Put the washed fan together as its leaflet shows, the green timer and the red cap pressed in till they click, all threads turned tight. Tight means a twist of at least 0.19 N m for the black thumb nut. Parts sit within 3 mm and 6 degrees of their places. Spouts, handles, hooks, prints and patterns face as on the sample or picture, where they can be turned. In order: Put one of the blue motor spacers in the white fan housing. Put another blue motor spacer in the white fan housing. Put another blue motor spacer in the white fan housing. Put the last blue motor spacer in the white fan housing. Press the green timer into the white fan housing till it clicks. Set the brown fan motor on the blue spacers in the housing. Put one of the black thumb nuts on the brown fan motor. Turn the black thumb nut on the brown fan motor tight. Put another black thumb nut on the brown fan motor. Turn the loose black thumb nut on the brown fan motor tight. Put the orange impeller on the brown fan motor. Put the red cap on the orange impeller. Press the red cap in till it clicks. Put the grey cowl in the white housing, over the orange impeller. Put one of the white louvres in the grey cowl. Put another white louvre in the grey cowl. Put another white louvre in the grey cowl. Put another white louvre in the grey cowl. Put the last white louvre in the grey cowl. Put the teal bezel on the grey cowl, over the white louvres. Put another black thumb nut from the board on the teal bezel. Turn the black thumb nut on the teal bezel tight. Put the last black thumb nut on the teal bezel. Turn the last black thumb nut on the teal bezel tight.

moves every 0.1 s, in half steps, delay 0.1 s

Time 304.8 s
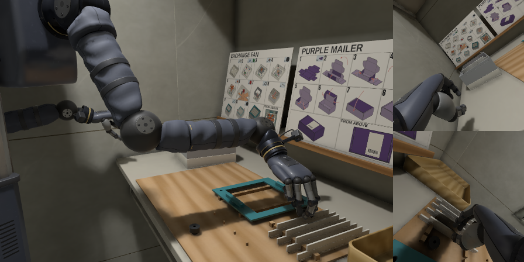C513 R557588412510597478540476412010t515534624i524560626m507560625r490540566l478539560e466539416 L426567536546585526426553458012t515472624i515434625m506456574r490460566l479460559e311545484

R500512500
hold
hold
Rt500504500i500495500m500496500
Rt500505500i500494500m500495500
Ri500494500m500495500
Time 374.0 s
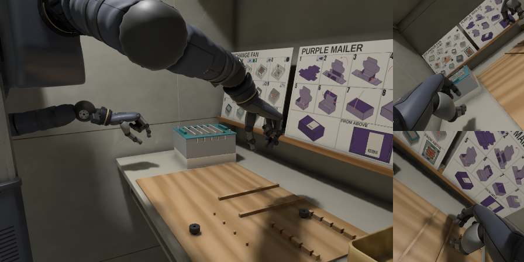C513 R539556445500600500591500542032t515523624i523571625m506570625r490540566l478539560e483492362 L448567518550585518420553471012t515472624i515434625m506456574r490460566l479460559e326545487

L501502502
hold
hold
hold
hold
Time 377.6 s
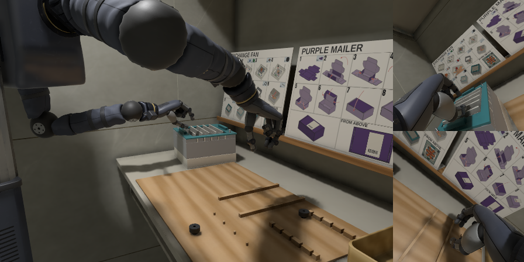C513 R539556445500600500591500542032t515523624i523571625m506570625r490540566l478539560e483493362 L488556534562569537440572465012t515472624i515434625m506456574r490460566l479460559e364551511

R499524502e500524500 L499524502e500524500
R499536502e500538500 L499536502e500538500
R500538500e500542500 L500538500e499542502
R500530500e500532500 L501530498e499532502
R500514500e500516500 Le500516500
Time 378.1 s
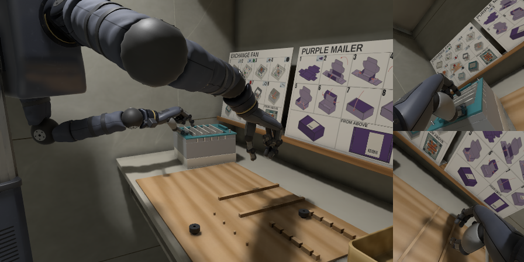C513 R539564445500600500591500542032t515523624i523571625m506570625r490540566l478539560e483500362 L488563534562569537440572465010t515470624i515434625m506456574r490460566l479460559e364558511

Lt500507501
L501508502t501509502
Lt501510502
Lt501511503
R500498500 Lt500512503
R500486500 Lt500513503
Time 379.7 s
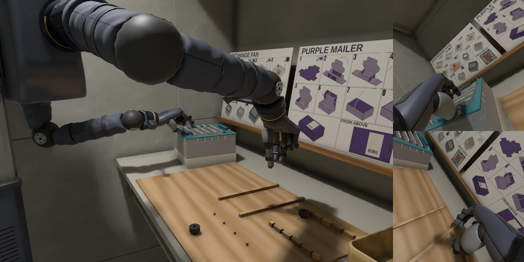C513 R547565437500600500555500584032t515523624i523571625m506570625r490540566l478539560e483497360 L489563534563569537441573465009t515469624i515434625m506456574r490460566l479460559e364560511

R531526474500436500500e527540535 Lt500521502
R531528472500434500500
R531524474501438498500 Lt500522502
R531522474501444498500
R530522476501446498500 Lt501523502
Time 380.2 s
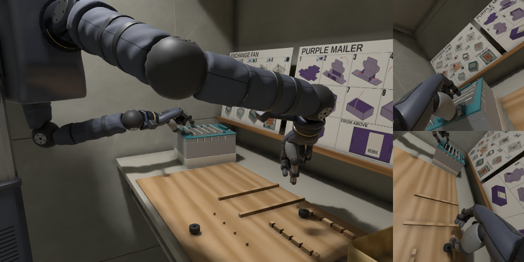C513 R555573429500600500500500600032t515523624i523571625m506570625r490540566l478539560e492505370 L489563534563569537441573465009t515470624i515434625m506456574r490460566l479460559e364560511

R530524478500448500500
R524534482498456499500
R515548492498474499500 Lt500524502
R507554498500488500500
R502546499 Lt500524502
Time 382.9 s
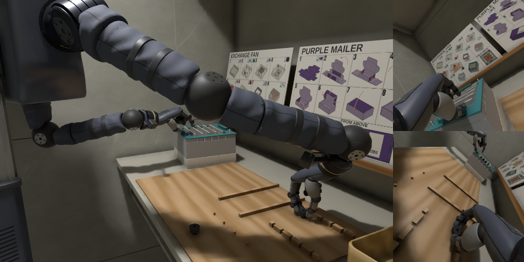C513 R562593423500600500458500591018t515531624i523564625m506564625r490540562l479539556e503518398 L489563533563568537441573465011t515472624i515434625m506456574r490460566l479460559e364560511

hold
Rt500507498m500497499r500501497l500501498
R502502501
hold
Rr500501498l500501498
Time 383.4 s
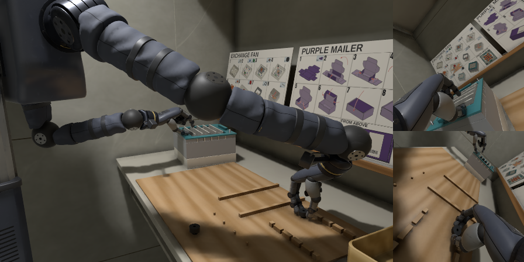C513 R562593424500600500458500591018t515531624i523564625m506564625r490541558l479540553e503518398 L489563533563569537441573465011t515472624i515434625m506456574r490460566l479460559e364560511

R501494502 Lt500523501
R501478502
R502450501r499501499l500501499
R501418498 Lt500522502
R501396498
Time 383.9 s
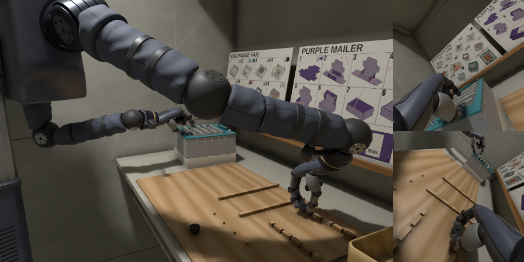C513 R562588424500600500458500591018t515531624i523564625m506564625r490542556l478541551e503517394 L489563534563569537441573465012t515472623i515434625m506456574r490460566l479460559e364560511

R500382500e497442447
R498378506t500509498i499496499m500495499r500501500e501436454
R497378510t501510498i499495499 Lt500522502
R486386525t501511497m500494498
R472402550499496502500i500494498
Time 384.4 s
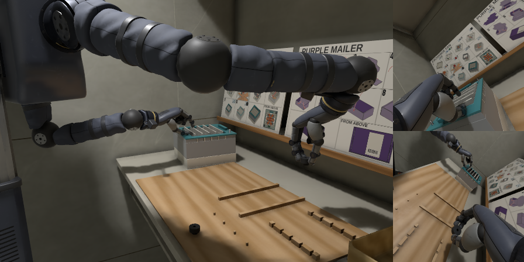C513 R562556424501600499458501591018t515531624i523564625m506564625r490543556l478542551e502502381 L489563534563569537441573465011t515471624i515434625m506456574r490460566l479460559e364560511

R457428573500494500500
R447456593502492501500t501509498i500495499
R440480603501492502500t501511497 Lt501521502
R439496607501492502500i499495499 Lt500521502
R439502607500490500500
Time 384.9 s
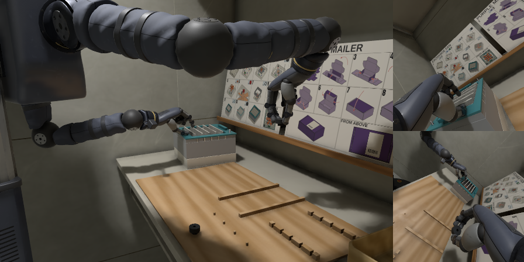C513 R549538445500600499453501588018t515531624i524563625m506564625r490543556l478542551e502497379 L489563533563568537441573465011t515472624i515434625m506456574r490460566l479460559e364560511

R438502609500490500500
R438500609502492501500
R438500609502492501500t501507498i499497499m500496498
R437502606502492501500t501509498i499496499m500495498
R437502606502490501500t501508498i499497499m500496499
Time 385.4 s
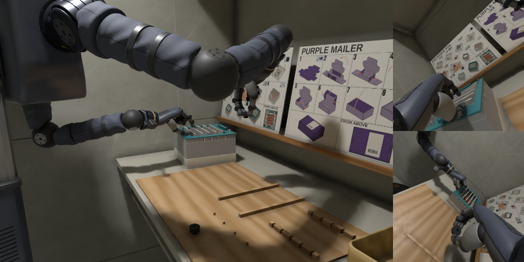C513 R531538475500600499446501584018t515531624i524563625m506564625r490543556l478542551e506509394 L489563533563569537441573465011t515471624i515434625m506456574r490460566l479460559e364560511

R439500607502490501500t501508498
R439500607500492500500 Lt501520503
R437502606500492500500
R437502606502490501500
R439500607502492501500
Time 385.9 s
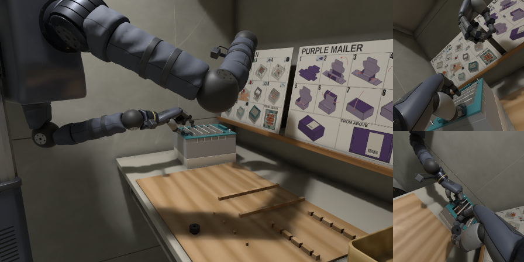C513 R513538504500600499438501579018t515531624i524564625m507564625r490543556l478542551e509518418 L488563533563569537441573465011t515471624i515434625m506456574r490460566l479460559e364560511

R439500607502492501500
R438502609500490500500 Lt500521501
R438502609501490498500t501510498i499495499m499495498
R439500607502492499500t501511497m499494497
R439500605502492501500 Lt500522501
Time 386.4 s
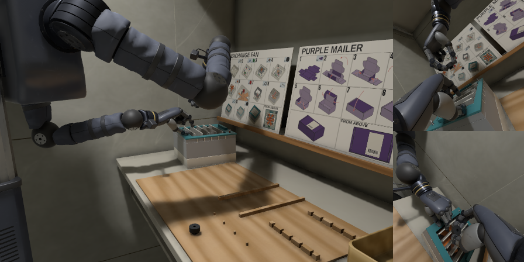C513 R496538534501600499431501573018t515531624i524564625m506564625r490543556l478542551e505520447 L488563533563569537441573465011t515471624i515434625m506456574r490460566l479460559e364560511

R440502603502492501500t501511497i499494498
R440506601502492501500m500494498
R449522585500492500500
R465546561
R483568535502498501500
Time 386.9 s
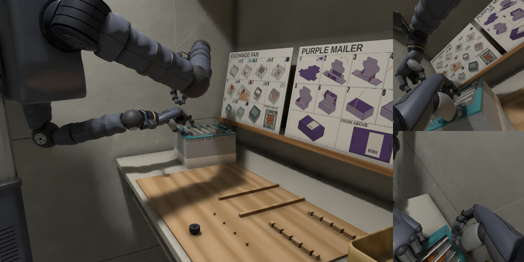C513 R479540561500600499426501567017t515531624i523563625m506564625r490543556l478542551e494515473 L488563534563569537441573465011t516471624i515434625m506456574r490460566l479460559e364560511

R497586511
R502578501t501509498i500496499m500495499
R502556501t500507498i500497499m500496499
R502530501
R502512501
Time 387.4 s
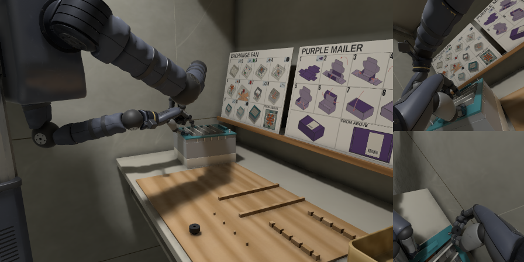C513 R476559565500600500425500566018t515531624i524563625m506564625r490543556l478542551e488521475 L489563533563569537441573465011t515471624i515434625m506456574r490460566l479460559e364560511

hold
Lt499521502
hold
hold
R502502499504500499500
R501504496509500498500e510508482
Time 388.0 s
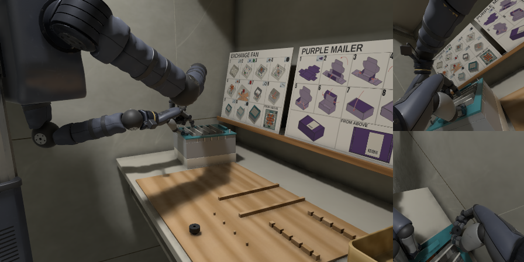C513 R476560565500600500425500566018t515530624i524563625m506564625r490543556l478542551e488521475 L488563533563569537441573465011t515471624i515434625m506456574r490460566l479460559e364560511

R501508496
R502512499502500501500
R501514502
R501514502
R502512501
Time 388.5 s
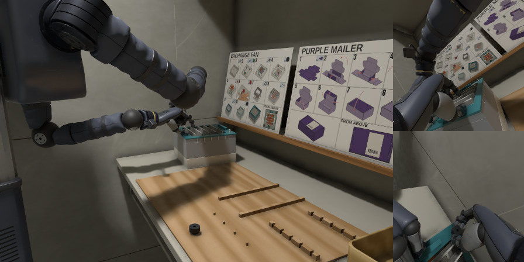C513 R476563565501600504425498566018t515530624i524563625m506564625r490543556l478542551e489523472 L489563533563569537441573465011t515471624i515434625m506456574r490460566l479460559e364560511

R502510501
hold
Lt500521502
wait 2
R500502500500520500500
R500502500500544500500
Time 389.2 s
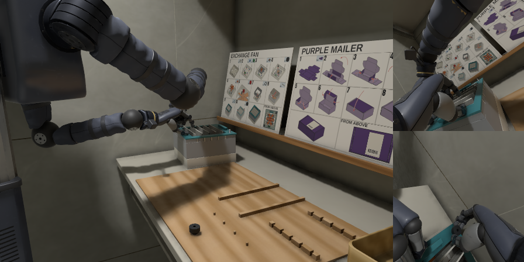C513 R476564565501600504425498566018t515531624i524564625m506564625r490543556l478542551e488524472 L488563533563569537441573465011t515471624i515434625m506456574r490460566l479460559e364560511

R500504500500570500500
R500504500500590500500t502508498m500495498
R500504500500598500500t502509498
R499504502500602500500t503510497i499496499m500493497
R499504502500604500500t502511497i499495499
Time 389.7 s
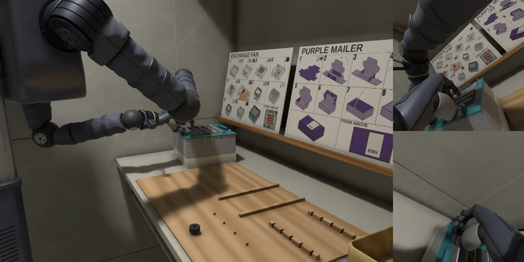C513 R476564565503600503484498599018t514531624i524563625m506564625r490543556l478542551e487532463 L488563533563569537441573465011t515471624i515434625m506456574r490460566l479460559e364560511

R499502502500602500500t502509498i499496499m500494498
R501502502501584498500t500503499i500498499m500498499
R501502502499558498500t500499500i500501500m500501500
R502500501499512502500t500498500i500502500m500502500
R504498499502466507500t500498500i500503500m500503500
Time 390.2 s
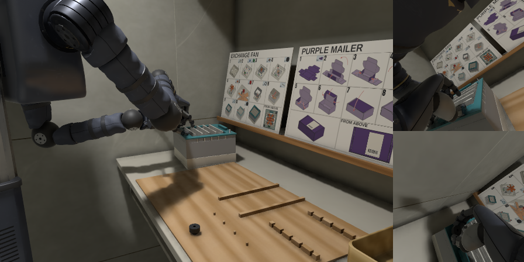C513 R476564565504600500561497579019t514530624i524564625m506565625r490543556l478542551e474539469 L488563534563569537441573465011t515471624i515434625m506456574r490460566l479460559e364560511

R507498498500424506500t500498500
R504498499499398502500i500501500m500501500 Lt499521502
R504500501500392500500
R503500503499394502500i500499500
R503498503499396502500t500499500
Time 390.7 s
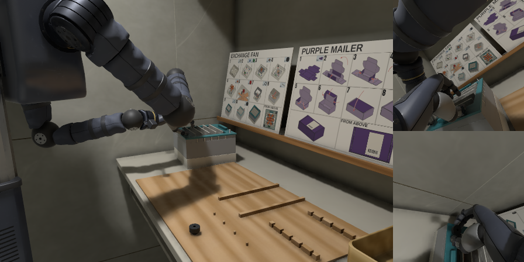C513 R476564565501600501496499600024t515528624i524567625m506568625r490543556l478542551e485534463 L489563533563569537441573465011t515471624i515434625m506456574r490460566l479460559e364560511

R501500502499396502500i500501500r500499502l500499501e528430546
R499500502500404500500t500504500i500497500m500495500r500497510l501497509e523420557
R505498504500424500500
R503498503499458502500
R502500501499506502500t500499500i500496500m500501499
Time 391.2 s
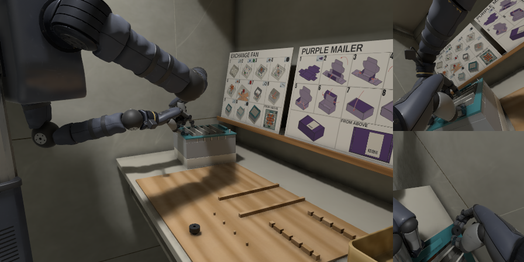C513 R476564565501600500420501560020t515529624i524565625m506565626r490540564l479539557e491517475 L489563533563569537441573465011t515471624i515434625m506456574r490460566l479460559e364560511

R502502501500546500500m500502500
R502502499500574500500t500501500i500501501m500499500 Lt499520502
R502502499500588500500t501506499i499500500m500496500 Lt499520502
R502502501500592500500t501510498i499497499m500493498r500500497l500500498e505534456
R501502502500594500500t501513496i499494498m500492497l501500497
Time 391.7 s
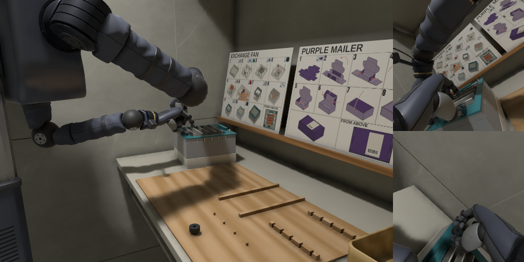C513 R476564565500600500453501588020t515530624i524564626m506566626r490540566l479539560e494522467 L488563533563569537441573465011t515471624i515434625m506456574r490460566l479460559e364560511

R501502502500596500500i499494498
R501502502500604500500i499494498m500492497r500500497l501501497
R501502502500602500500t501508498i499496499m500495498r500500498l500500499 Lt499520502
R501500502501584498500t500502500i500499500m500499500r500500501l500500501
R502500501501552498500t500499500i500501500m500501500
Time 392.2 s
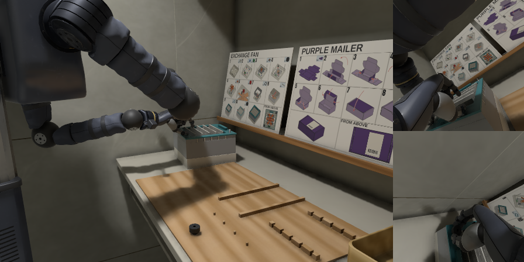C513 R476564565500600500542500591017t515532624i524563625m507565625r490540562l479540556e486531466 L488563533563569537441573465011t515471624i515434625m506456574r490460566l479460559e364560511

R504500501500502500500t500498500i500503500m500502500
R504500499498454499500t501497500i500504500m500503500
R504500499498418499500
R502500501499398502500
R504500501499398502500t500498500i499501500r500500501l500500501
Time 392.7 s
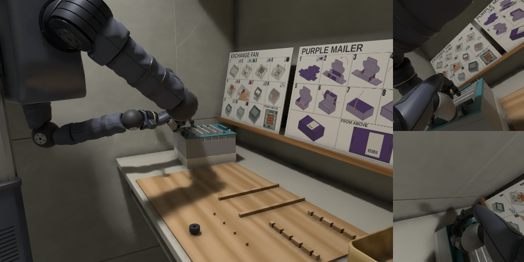C513 R476564565501600499531500595024t515528624i525567625m507568626r490540564l479539557e488530465 L488563533563569537441573465011t515471624i515434625m506456574r490460566l479460559e364560511

R504500501502404501500m500500499r500500502l500500502
R503502503501406502500
R501502502499406502500e513444541
R501500502501410502500t500504500i500495500m500495500r500500501e505436554
R503498503501424502500
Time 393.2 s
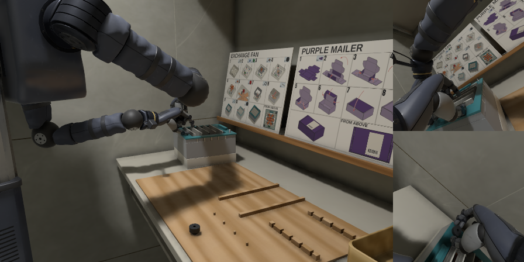C513 R476564565501600499443501582026t515526624i524568625m507568625r490540565l479539559e495519468 L489563533563569537441573465011t515471624i515434625m506456574r490460566l479460559e364560511

R501500502500448500500i500494500
R501502502500496500500t500504500i500499500m500501500
R502502501500540500500t500503499i500498499m500499499
R503502497500566500500t500509498i499496499m500497499r500501498l500500498
R501502498500580500500t501506498r500500497l501500497
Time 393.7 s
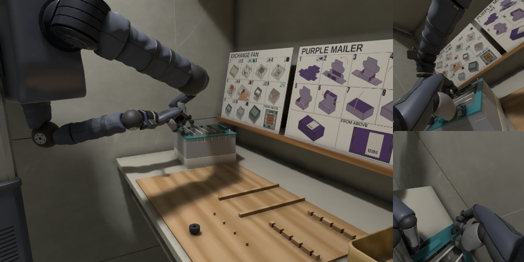C513 R476564565500600500425500566020t515529625i524564626m507565625r490540566l479539559e494514473 L488563533563569537441573465011t515471624i515434625m506456574r490460566l479460559e364560511

R500502500500586500500
R500502500500586500500t503506498i499495498m499496498r500500497l501501497e505524470
R500502500502586501500t503508498i499494498m499495498r500500497
R502502501500592500500t503509498l500500498
R501502502500600500500t503510497i499493498m500495498r500500497l500500498
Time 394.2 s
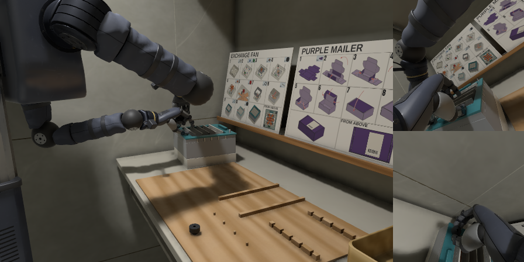C513 R476564565500600500494500600018t514531624i524564625m506564625r490540562l479540555e497520463 L488563533563569537441573465011t515471624i515434625m506456574r490460566l479460559e364560511

R499502502501594498500t501505499i499496499m500497499r500500499l500500499
R499500502501576498500t499500500i499500500m500501500r500500501l500500501
Rt500498500i500502500m500502500
R502500501498486499500t500497500i500503500m500503500
R504500499498444499500
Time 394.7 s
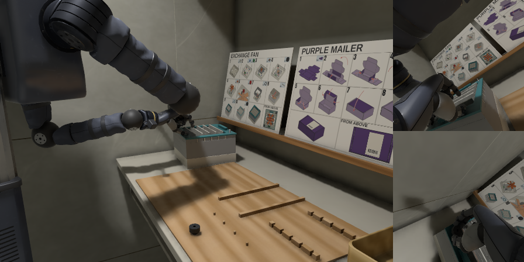C513 R476564565500600501560499580020t513530624i523565626m506565625r490540561l479540555e488527469 L488563533563569537441573465011t515471624i515434625m506456574r490460566l479460559e364560511

R504500499498414499500e547470470 Lt498520502
R502500501500402500500t501499500i500501500r500500501l501500501
R504500501500404500500
R504500501499410502500r500500502l500500502
R503500503499414502500t500499500r500500502e508468521
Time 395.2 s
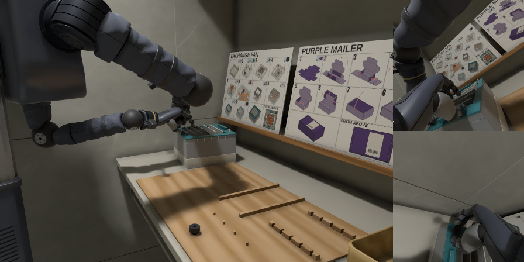C513 R476564565501600499490501600025t514527624i524567626m506567625r490540562l479540556e498520464 L489563533563569537441573465011t514471624i515434625m506456574r490460566l479460559e364560511

R503502503502416501500r500500502l500500502
R501502502502418501500t500501501i500497500m500499501r500500503l500499503e484474547
R501500502499426502500t501503501i500495500m500496501
R501500502500440500500t501504500i500495500
R499502502500480500500t500505500i500494500m500494500 Lt499520502
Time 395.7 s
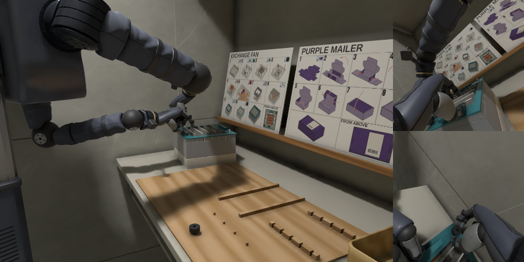C513 R477564565500600500424500565023t515528625i524566626m506566626r490540566l479539559e495512474 L489563533563569537441573465011t515471624i515434625m506456574r490460566l479460559e364560511

R502502501500526500500t500501500i500499500m500494500
R502502499500560500500t500501500m500494500
R502504499500576500500t501506498i499496498m500497498r500500499l501501499
R502504499500582500500t502511497i499493498m500495497r500500498l501501498
R502504499500582500500t502515496i499491498m500493496r500500497l501500497
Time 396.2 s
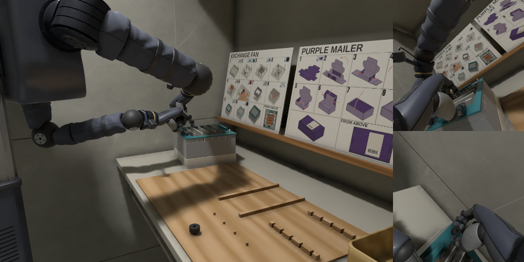C513 R476564565500600500443500582019t514528625i524563626m506562627r490540566l479539560e498514469 L488563533563569537441573465011t515471624i515434625m506456574r490460566l479460559e364560511

R501502498500582500500r500500497l501500497
R501502498500584500500t502513497r500500497
R500502500500590500500m500492496r500500497l500500497
R500502500500596500500t502510497i499493498m500492497l500500498 Lt499521502
R500502500501586498500t501504499i499497499m500497499r500501500l501500500
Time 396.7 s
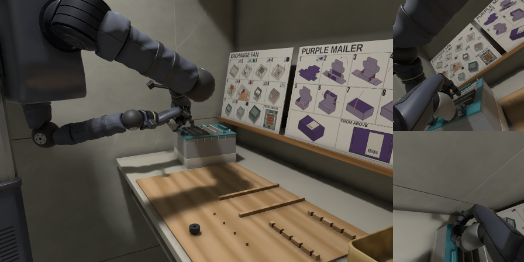C513 R476564565500600500519500598017t514530624i524563626m506563626r490540562l479539556e498518465 L488563533563569537441573465011t515471624i515434625m506456574r490460566l479460559e364560511

R500502500501566498500t500499500i500501500m500501500r500500502l500500502
R502502501500522500500t500498500i500502500m500502500
R502502501498474499500t500497500i500503500m500503500l500500501
R502500499498434499500t500496500i500504500m500504500
R502500499500410500500t500497500i500504500
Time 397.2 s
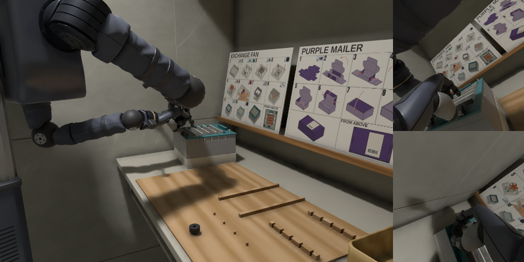C513 R476564565500600500553500585022t514528624i524565626m507565626r491540563l479539557e493522468 L488563533563569537441573465011t515471624i515434625m506456574r490460566l479460559e364560511

R504500501500406500500t500499500
R503500503500412500500
R503498503501418502500t501500500r500500501l500500501e517464507
R503500503499420502500m500500499r500500502l500500502
R503500503500420500500t501500500i499499499
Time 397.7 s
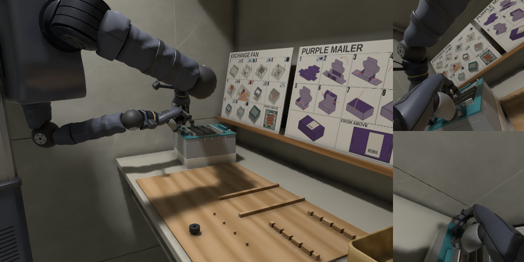C513 R476564565500600500473501596028t514526624i524569626m507569626r491540563l479539557e500514464 L488563533563569537441573465011t515471624i515434625m506456574r490460566l479460559e364560511

R501502502502420501500t501502500i499495499m500497499r499501502l500500502
R501502502502426501500t500505500i499493500m500495500e475482549
R501502502500438500500t500505500i500495500
R502500501500460500500t500505500i500495500m500495500
Rt500501500i500498500m500499500
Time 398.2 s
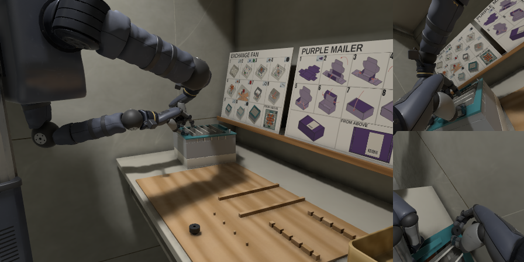C513 R476564565500600500418500557020t515529625i524564626m507565625r490540566l479539559e495509476 L488563533563569537441573465011t515471624i515434625m506456574r490460566l479460559e364560511

Rt500506498i500496499m500498499
Rt501510497i499494498m499496498r500500497l500500497
Rl501500497
R502502501498516499500i499493498m500495498
R502502501500538500500r500500497l501501498
